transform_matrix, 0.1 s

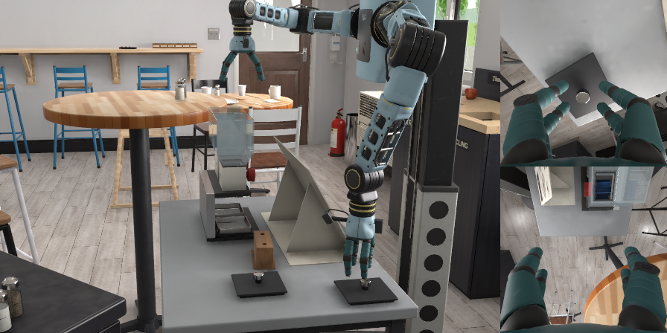R 473 -225 447, 0 0 -100, 98 18 0, 112, tips 19 -66 131, 19 66 132, -19 66 131, -19 -66 131. L 179 432 68, 0 0 -100, -34 -94 0, 42, tips 18 29 131, 19 -29 131, -19 -29 131, -19 29 131. Base. Camera 425 1644 633, 1 -97 -26, -100 -1 1
right matrix: -0.178 0.984 0.002 0.473 0.984 0.178 -0.001 -0.225 -0.002 0.002 -1.000 0.447; gripper: 0.112; thumb: 0.019 -0.066 0.131; index: 0.019 0.066 0.132; middle: -0.019 0.066 0.131; ring: -0.019 -0.066 0.131
left matrix: 0.940 -0.340 -0.001 0.179 -0.340 -0.940 0.003 0.432 -0.002 -0.002 -1.000 0.068; gripper: 0.042; thumb: 0.018 0.029 0.131; index: 0.019 -0.029 0.131; middle: -0.019 -0.029 0.131; ring: -0.019 0.029 0.131
base: 0.000 0.000 0.000

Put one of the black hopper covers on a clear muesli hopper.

right matrix: -0.178 0.984 0.002 0.474 0.984 0.178 -0.002 -0.225 -0.002 0.001 -1.000 0.446; thumb: 0.019 -0.065 0.131; index: 0.019 0.065 0.132
left matrix: 0.941 -0.340 -0.001 0.180 -0.340 -0.941 0.003 0.432 -0.002 -0.003 -1.000 0.044; gripper: 0.043
